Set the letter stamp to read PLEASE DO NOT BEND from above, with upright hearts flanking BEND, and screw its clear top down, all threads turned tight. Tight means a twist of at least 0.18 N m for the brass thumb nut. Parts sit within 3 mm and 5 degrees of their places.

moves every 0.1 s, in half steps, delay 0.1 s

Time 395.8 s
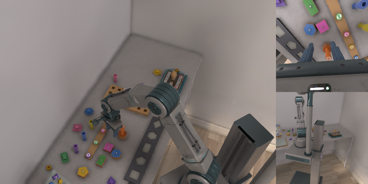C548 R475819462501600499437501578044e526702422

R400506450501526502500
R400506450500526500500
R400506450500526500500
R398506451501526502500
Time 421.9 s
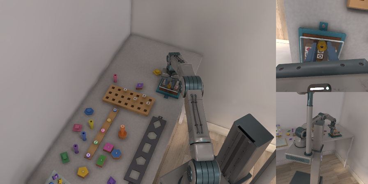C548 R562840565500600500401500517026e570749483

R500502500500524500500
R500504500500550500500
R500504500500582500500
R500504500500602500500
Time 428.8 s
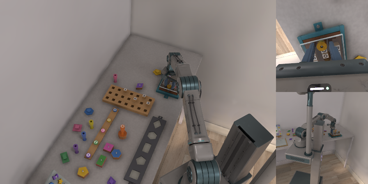C548 R562840565500600500407500536037e569750483

hold
hold
R499500498500500500500
hold
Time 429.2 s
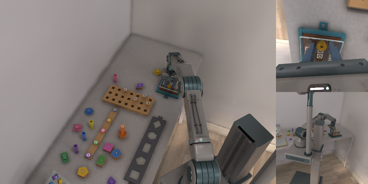C548 R562840565500600500401500517037e569750483

R500500500
R500500500500500500464
hold
hold
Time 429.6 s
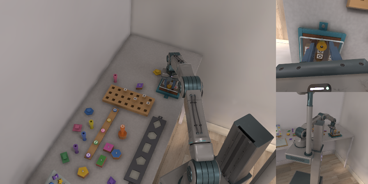C548 R562840565500600500401500516024e569749483

hold
R500500500500504500500
R500502500500516500500
R500504500500534500500
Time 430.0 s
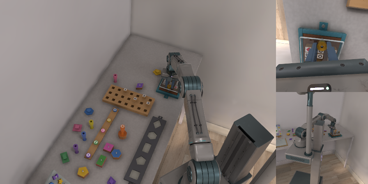C548 R562840565500600500403500524024e569750483

R500504500500566500500
R500504500500594500500
R500504500500608500500
R500504500502610499500
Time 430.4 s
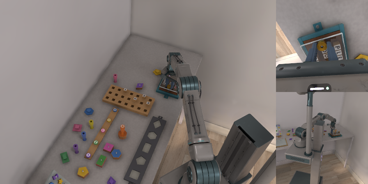C548 R562840565500600500439500579024e566750483

R498504501502610499500
R498504501500612500500
R498504501500612500500
R498504501500612500500
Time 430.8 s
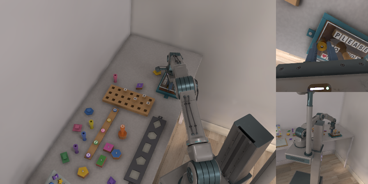C548 R562840565499600500514500599024e563751483

R498504501501612497500
R498504501501612497500
R498504501500610500500
R498504501502610499500
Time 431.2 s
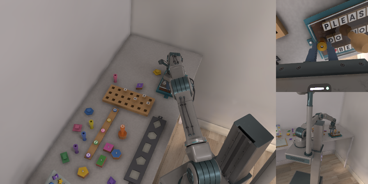C548 R562841564500600500575500566024e559752482

R498504501502612499500
R498504501502612499500e473512498
R499504503502612499500
R499502503502610499500
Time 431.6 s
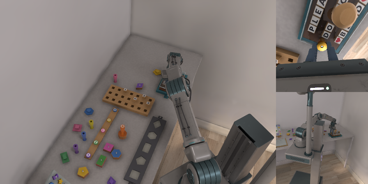C548 R562841565499600500598501482024e555754482

R499502503501610497500
R500502500501612497500
R500502500501612497500
R500502500501610497500
